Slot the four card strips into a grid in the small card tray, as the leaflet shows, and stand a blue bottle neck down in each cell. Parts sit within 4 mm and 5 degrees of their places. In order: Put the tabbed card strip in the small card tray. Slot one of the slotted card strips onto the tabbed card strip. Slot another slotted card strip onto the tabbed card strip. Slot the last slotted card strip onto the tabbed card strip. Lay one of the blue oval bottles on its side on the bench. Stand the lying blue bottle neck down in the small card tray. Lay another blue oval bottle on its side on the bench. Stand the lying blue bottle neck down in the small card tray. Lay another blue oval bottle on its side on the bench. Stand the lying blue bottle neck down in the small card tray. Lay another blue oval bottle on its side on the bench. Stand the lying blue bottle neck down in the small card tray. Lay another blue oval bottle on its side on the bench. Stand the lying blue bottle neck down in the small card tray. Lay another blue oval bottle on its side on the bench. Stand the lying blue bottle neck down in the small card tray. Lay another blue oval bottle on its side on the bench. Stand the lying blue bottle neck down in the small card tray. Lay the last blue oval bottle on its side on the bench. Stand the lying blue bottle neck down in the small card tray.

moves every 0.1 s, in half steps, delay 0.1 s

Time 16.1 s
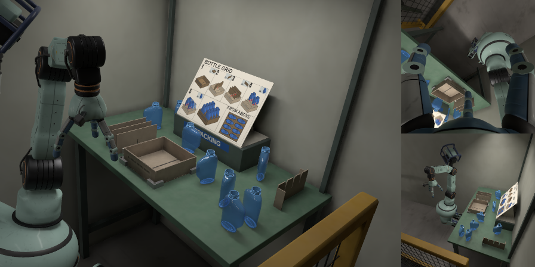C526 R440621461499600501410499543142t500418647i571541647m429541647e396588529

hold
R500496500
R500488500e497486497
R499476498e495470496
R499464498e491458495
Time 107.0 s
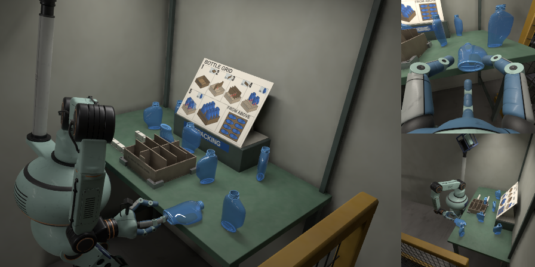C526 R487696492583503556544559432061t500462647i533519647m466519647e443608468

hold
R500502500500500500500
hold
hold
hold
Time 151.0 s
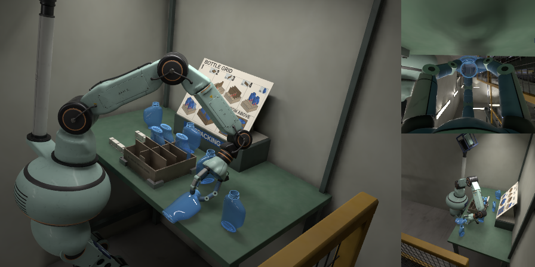C526 R515690517443566450536465413029t500478646i522512646m482511645e487589554

R503524503
R501512501
Rm510495496
hold
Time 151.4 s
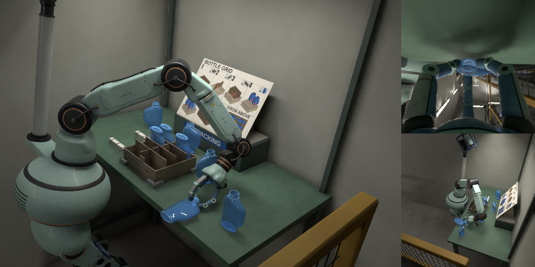C526 R515695517442564449537465414032t500477647i522512647m479512646e489594554

Rt500507497i492494496m508496497
R500500500t500502499i497498499m503498499
R500498500t500499500i501501500m499500500
Rt500497500i503502500m497502501
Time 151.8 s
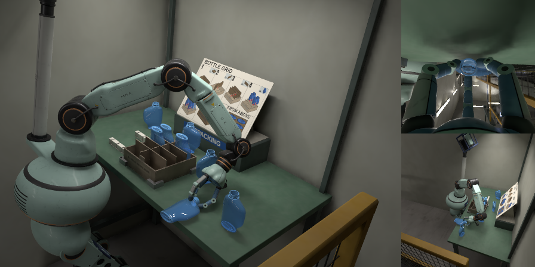C526 R515696517443565449537465414033t500476647i522512647m479512646e489594554

Rt500496500i504502500m496503501
hold
Rt500497500m499501500
Ri499500500
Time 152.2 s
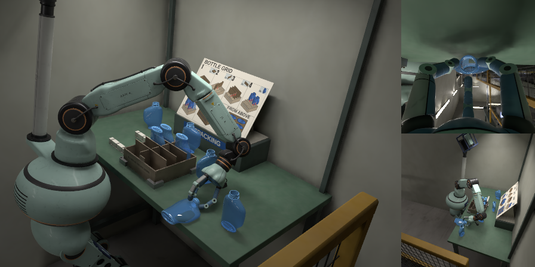C526 R515695517443565450536465414042t500472647i526514647m475515647e489593554

Ri499500500
R501496501
R503474503503500500500m499500500
R504450504506500497500t500495500i504503500m495502500
R497436494516500483500t500490500i508505500m491504500
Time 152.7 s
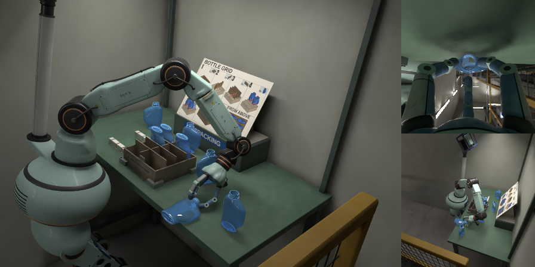C526 R515693517443566450536466413042t500471647i525514647m475515646e488591554

R485436483529502469500
R472444471538504459500m495503500
R468454464543504455500
R462464459545504455500
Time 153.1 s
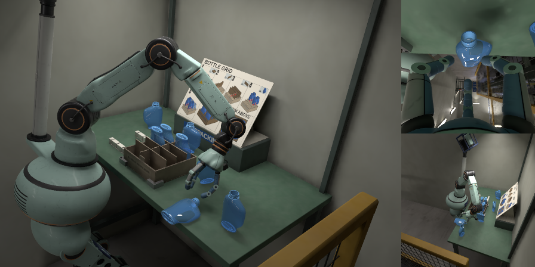C526 R513681515458584465529477407060t500462647i533519647m467519647e474572550

R459474456545504455500
R456482453545504455500
R456490450545504455500
R456502450545504458500
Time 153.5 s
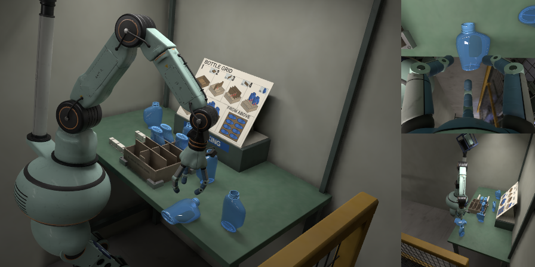C526 R505676507490599499522501402061t500461647i533519647m466519647e454557541

R459510453545504458500
R462516459547504456500
R465520461545502455500
R469526463545502455500
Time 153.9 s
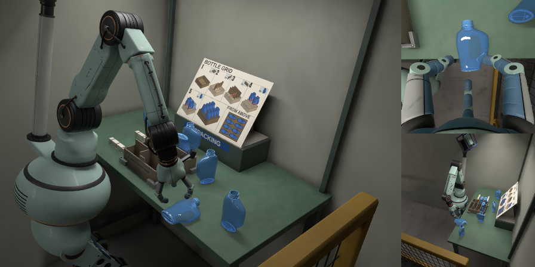C526 R497677498522592532523527406062t500461647i533519647m466519647e447556526

R472528468547502453500
R477532472548504455500
R479536475547504456500
R481540479547502456500
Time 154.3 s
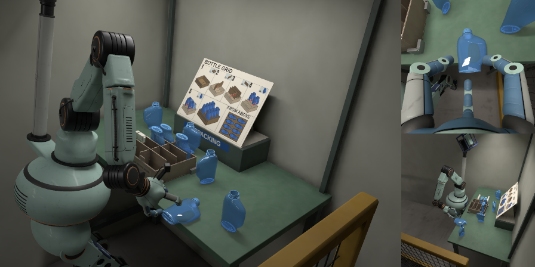C526 R492682492550564559533548419062t500461647i533519647m466519647e446568500

R483542484547502456500
R488546489544502459500
R493550493540502464500
R499546501528500474500
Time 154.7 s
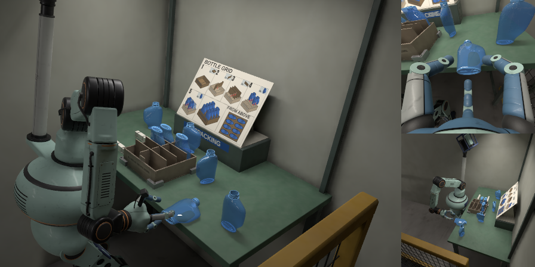C526 R489689488566522572549560437062t500461647i533519647m466519647e446595475

R504540507518500484500
R504526507510500493500
R502512504
hold
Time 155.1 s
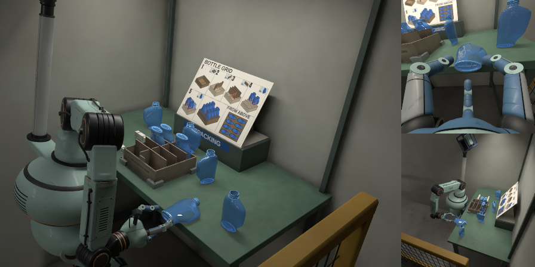C526 R489697489567501574558562446062t500461647i533519647m466519647e447613468

hold
hold
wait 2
R510504512
R522508523
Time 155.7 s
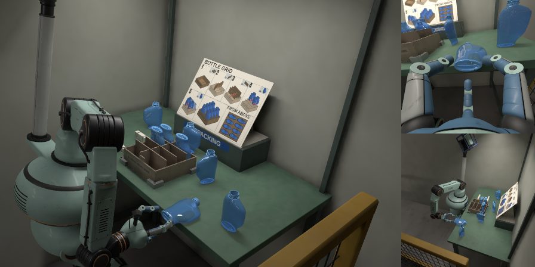C526 R489697489567501574558562446062t500461647i533519647m466519647e448613468

R526506528499502499500
R523502525t500506500i495497500m504498500
R516500518
R509500508t500506500i495497500m504498500
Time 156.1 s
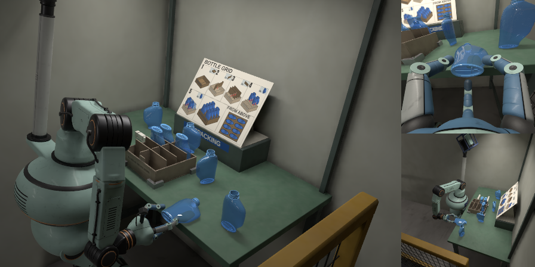C526 R494698494568501573557561446060t500462647i533519647m467519647e452613471

R503500503t500506500i495497500m504498500
Rt500506500i495497500m504498500
Rt500506500i495497500m504498500
Rt500501499i499500499m504497500
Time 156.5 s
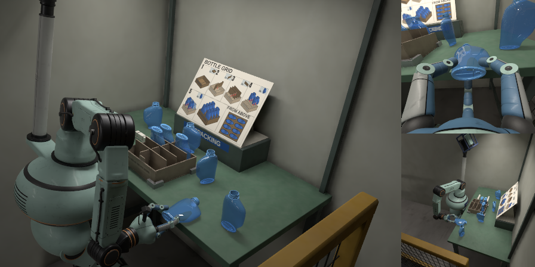C526 R495698495568501573557561445046t500470647i527515647m472516647e454613472

Rm504497500
Rt500502499i498499499m501500500
Rt500507498i493496498m504498498
Rt500510498i489494497m507496497
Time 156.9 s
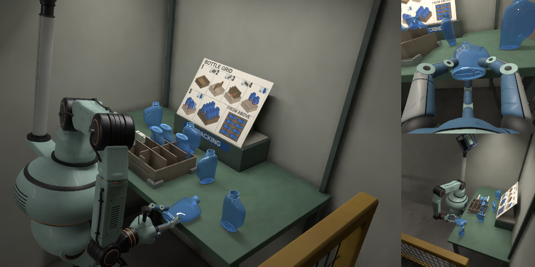C526 R495698495568501573557561445042t500471646i526515646m475514647e454613472

R501496501t500508498m508495497
R501476501i492497498
R504452504499500501500t500503499i497500499m505496498
R513432515489498512500i498501500
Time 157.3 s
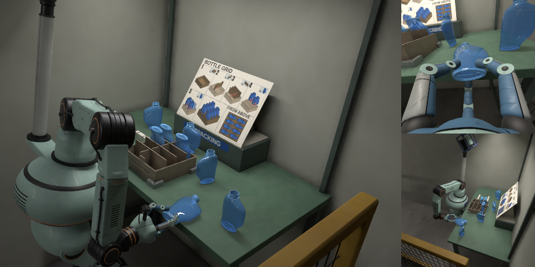C526 R495696495568501573557561445036t500475646i521511646m475515646e453611472

R522426526477498522500t500503499i497501499m507494497
R523430530465500531500t500504499i495501499m508493497
R522434532459500538500t500505498i494500498m509493496
R519442532456500541500
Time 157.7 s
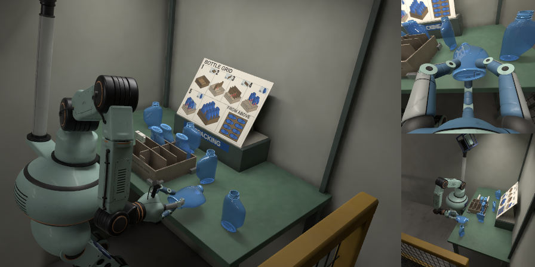C526 R499682500566523571549559436037t500475646i521511646m474515646e453586486

R516444532454498539500m508494497
R517442538456498538500i495500499
R517442543459500538500
R517438552460500536500
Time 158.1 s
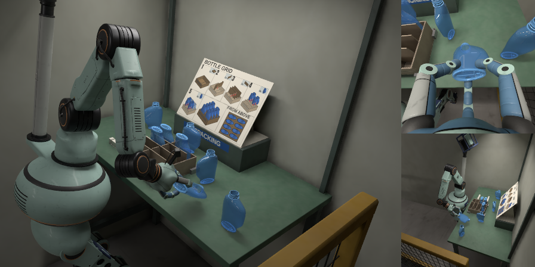C526 R502671507552563557533547418036t500476646i521512645m474515646e447560516

R516432562463498534500
R512428575467498529500
R508426587471498528500
R499430600475498523500
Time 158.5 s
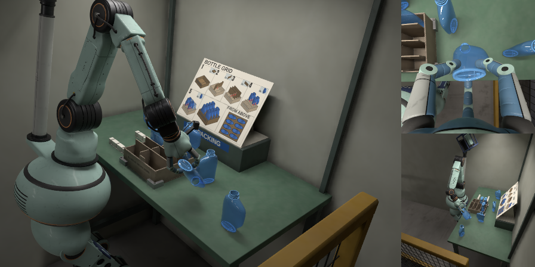C526 R505657520533587536524529407036t500476646i521512646m474515646e435548544

R489434608478498520500i495501499m508493497
R479440612482500519500
R472448617485500516500
R462462618486498515500
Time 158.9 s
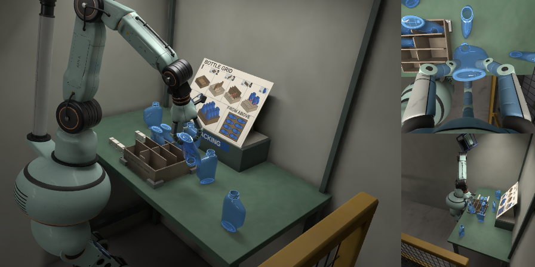C526 R503643542518597519522515404036t500476646i520512646m474515646e418545558

R455474614488498516500
R451488608486498517500
R455502597486498517500
R468516572489498514500
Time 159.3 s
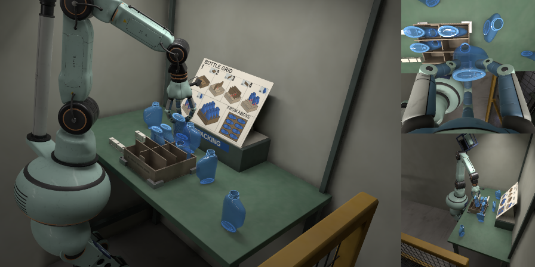C526 R493637566508599507522505403036t500476646i520512646m474515646e407544558

R483524544493498510500
R492520523499500507500
R496512510500500506500
R499504504500500503500
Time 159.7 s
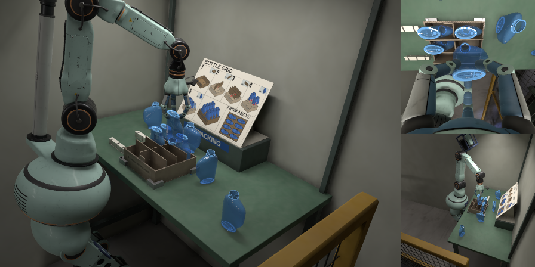C526 R489640577501600500523499403036t500476646i520512646m474515646e410544557

hold
Rt499504499i496501499m510493496
hold
hold
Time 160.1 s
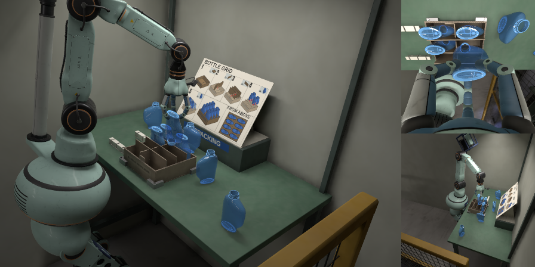C526 R489641577500600500523500403036t500476646i520512646m474515646e411544557

R502508507490500502500
R506516514480500501500
R508530515480500501500
R506544511484500502500
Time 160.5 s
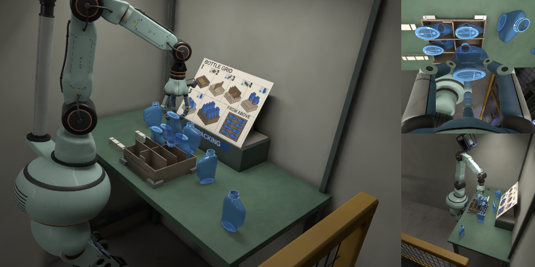C526 R489642578499600492523493403036t500476646i520512646m474515646e414544558

R503552506492500500500
R501554501
R500554500
R500554500
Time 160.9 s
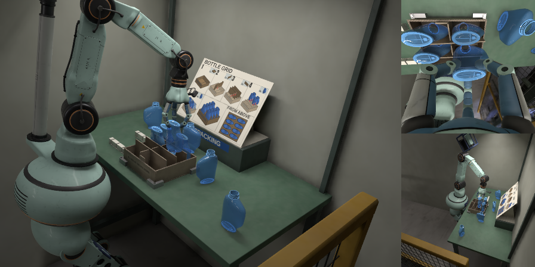C526 R490653580499599485523486404036t500476646i520512646m474515646e422545561

R500552500
R500550500
R500546500
R500536500
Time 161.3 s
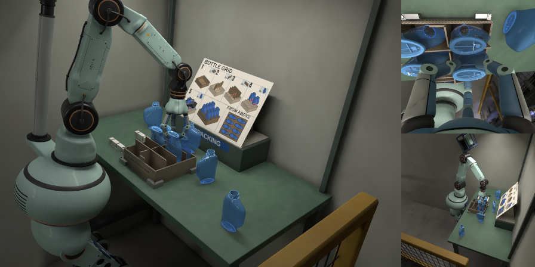C526 R490665580499599485523486404036t500476646i520512646m474515646e428547564

R500520500
hold
hold
Rt500503499i497501499m508495497
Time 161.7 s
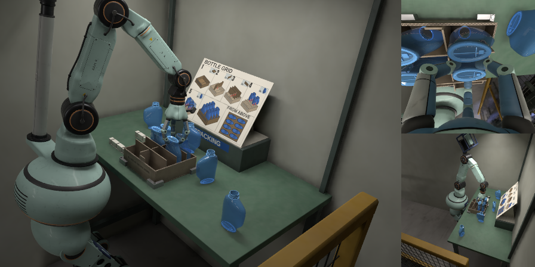C526 R490669580499599485523486404036t500476646i520513646m474515646e431548565

R500502500t500501500i499500500m503498500
Rt500499500i501501500m499500500
Rt500496500i503502500m497501500
Rt500494500i505503500m496502500
Rt500489500i510505500m493504500
Rt500492500m495503500
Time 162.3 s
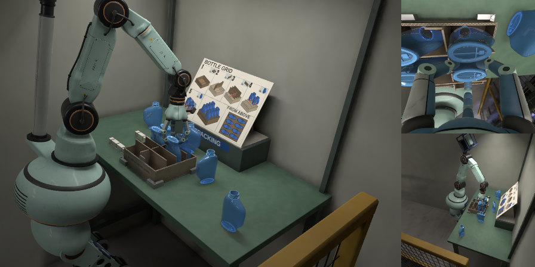C526 R490669580499599485523486404043t500472646i523514646m471516647e431548565

Rm500501500
Rm502499500
hold
Ri500500501
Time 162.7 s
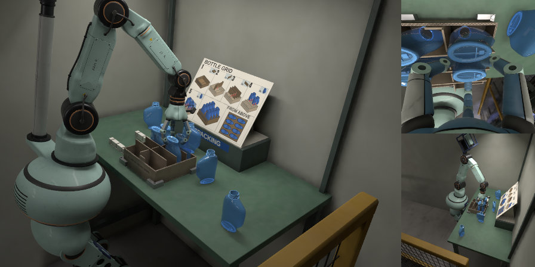C526 R490669580499599485523486404056t500464646i531518646m468518647e431548565

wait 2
R500474500
R500446500
R499430499
R499432499
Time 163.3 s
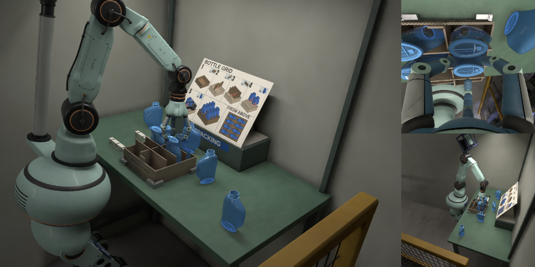C526 R490664580499599485523486404056t500464646i531518647m469518647e427547563

R500458500499500501500
hold
hold
hold
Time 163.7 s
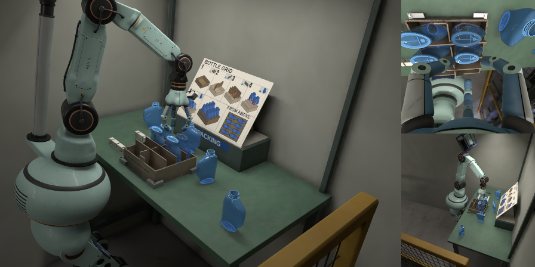C526 R490654580499599485523486404056t500464646i531518647m469518647e422546561

B499500500
B491500500
B476500499
B461500499
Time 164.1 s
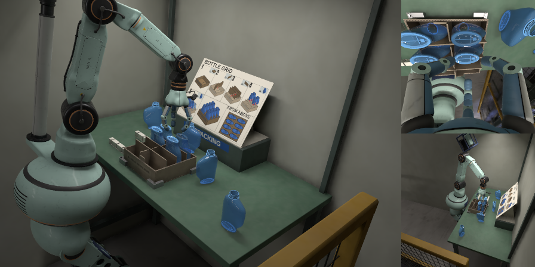C526 R489655579499599485523485404056t500464646i531518647m469518647e421546560

B451501499
B449501499
B455501498
R503500503 B468500499
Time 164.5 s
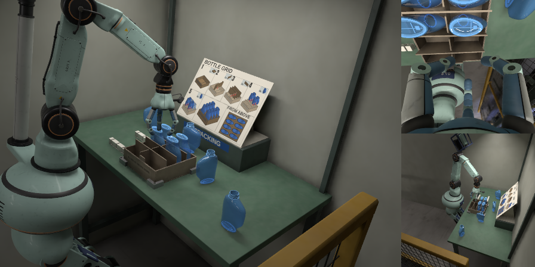C526 R475654565499599485523486404056t500464646i531518647m469518647e407546547

B485500499
R506502505
hold
hold
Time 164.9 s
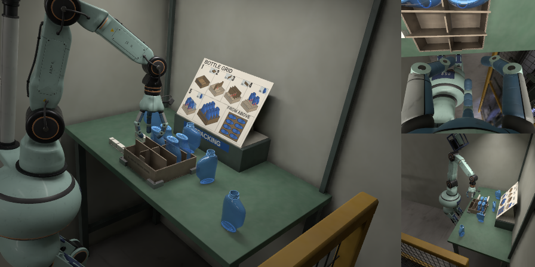C526 R468654559499599485523486404056t500464646i531518647m469518647e401546541

hold
hold
hold
hold
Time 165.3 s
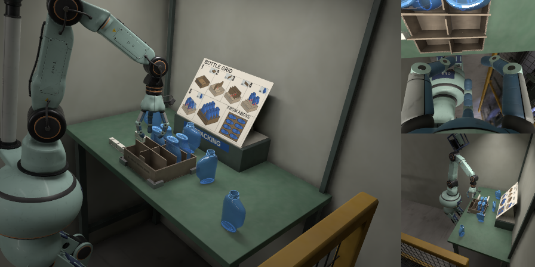C526 R469654559499599485523486404056t500464646i531518647m469518647e401546542

R521500503497494497500i498499499m501499499
R547500508494488495500t500504499i494496498m506497498
R573500513490484493500t500504500i497498500m503498500
R593500515487482491500t500502500i497498500m503499500
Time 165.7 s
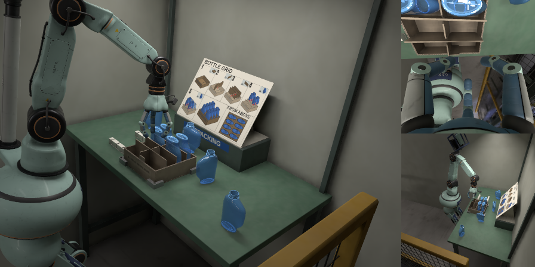C526 R473654560501599483527483405053t500465646i529517646m470517646e404546543

R607500517487480491500t500501501i500500501m500500501
R615502517487480491500t500502500i496498499m503498500
R618506517485480489500t500499500i501500500m499500500
R617510516485480489500t500500501m499500500
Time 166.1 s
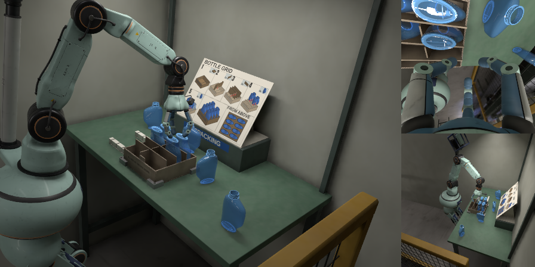C526 R496654564509596475538473412047t500468646i526515646m473516646e419552550

R607516512485480489500t500500501
R594522508485482489500
R564528502488486492500
R535528497494492495500t500500499
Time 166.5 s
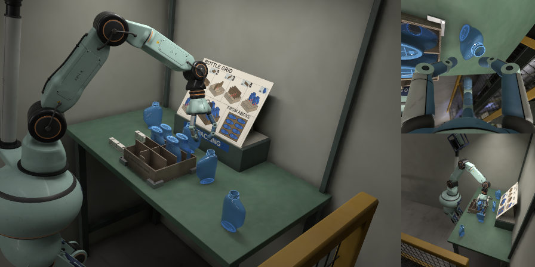C526 R519658566519592466548461421048t500468647i527515646m472516646e434562556

R515518498497496497500
R507510498
hold
hold
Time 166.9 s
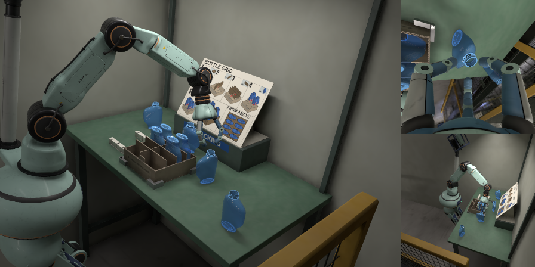C526 R524662566522591464550458424048t500468646i528515646m472516646e438565558

hold
hold
hold
R505516494
R509534487
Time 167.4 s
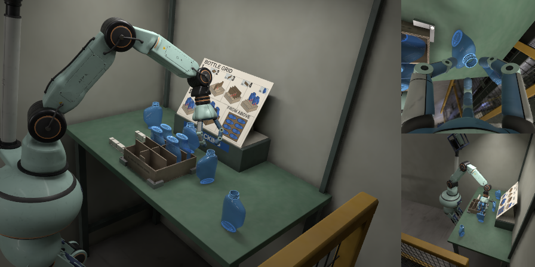C526 R524662565523591464550458424048t500468646i528515646m472516646e438565558

R512540484
R511534485501498499500t500504500i496498500m504498500
R505522491
R501512496t500504500
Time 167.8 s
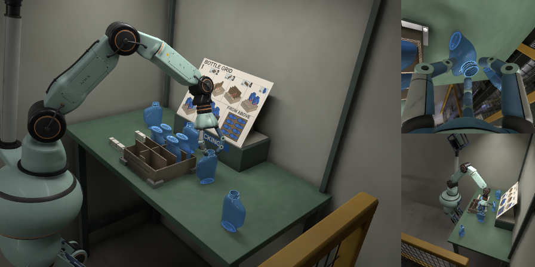C526 R526670562523591465550458425044t500470646i526515646m474515646e442568558

R501506499t500504500i496498500m504498500
Rt500504500i496498500
Rt500504500m503498500
Rt500504500i496498500m504498500
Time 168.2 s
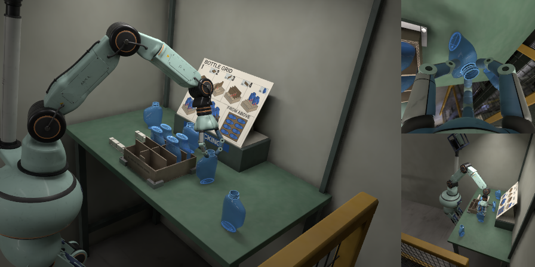C526 R526671562523591465550458425034t500475646i522512646m478513646e443568558

Rt500504500i499499500
Rt500501499i498499499m502499499
Rt500504498i493496497m506497497
Rt500507497i489493495m510494495
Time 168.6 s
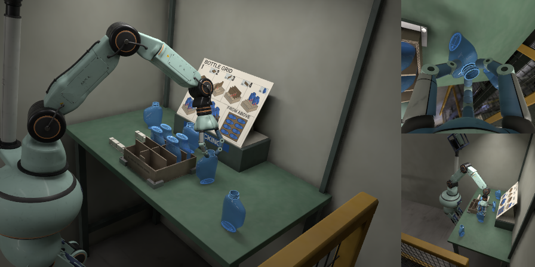C526 R526671562523591465550458425032t500477646i521512647m479512646e442568558

R500496500i489494495
R501478499499496504500
R505460494496490510500
R512464487491476524500m510497497
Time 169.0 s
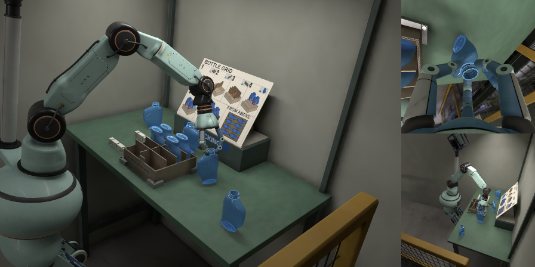C526 R527668562522591465553458426028t500479646i520511646m480510645e442568557

R515480481487460540500
R515498475488450551500m510497496
R510508469489446556500
R500516462492446555500
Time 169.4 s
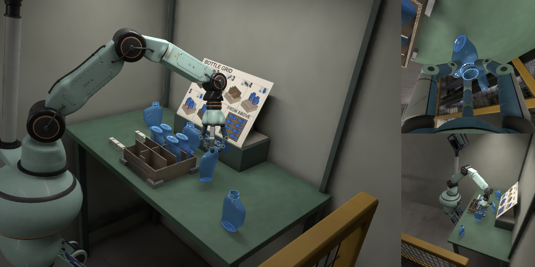C526 R529665557505592462583475450028t500479646i520511646m480510646e448573556

R490522458496446557500
R480530454499446559500
R470534453502448559500
R460536452505450559500
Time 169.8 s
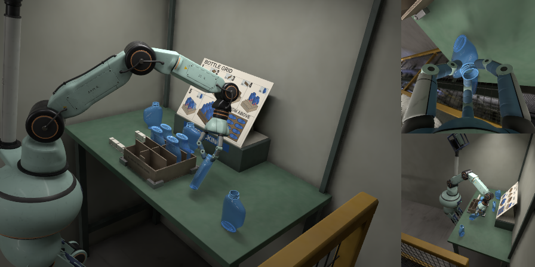C526 R525670548482588457598515488028t500479646i520511646m480510645e457582555

R452536452508450559500
R443538452511452562500i490496496m510498496
R440542455515456563500
R442546460516460562500
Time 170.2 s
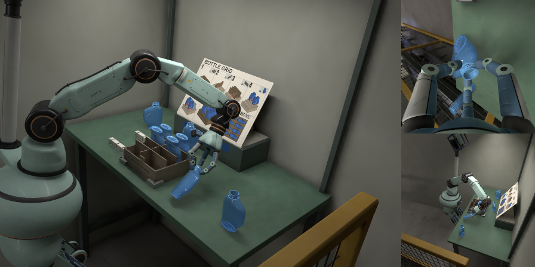C526 R514677537460579453580555524028t500479646i520511646m480511645e462588552

R444550464516464559500i489496496
R455556475513476542500
R473560485508488524500
R490554496
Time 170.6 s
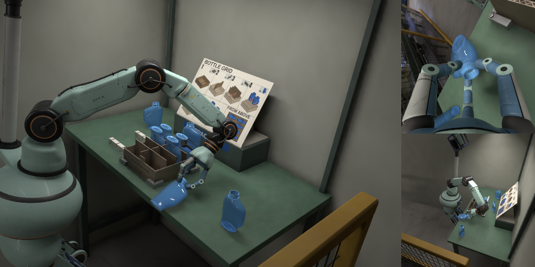C526 R502688530444566450548575546028t500479645i520511646m480511645e467596551

R502542504m511496496
R503524506t500503499i487496494
hold
hold
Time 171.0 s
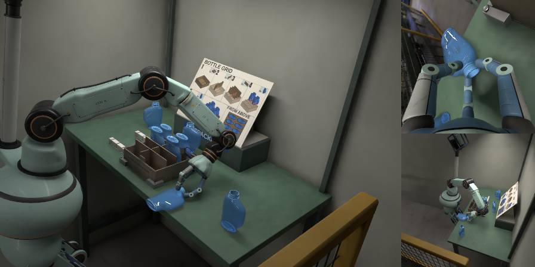C526 R502695531443565450545576546029t500480644i521511647m479512646e469602551

hold
R500500500t500501500i493498498m507498498
Rt500500501i500500501m501500500
R500498500501500499500t500498500i502501500m498501500
Rt500496500i503502499m497502499
hold
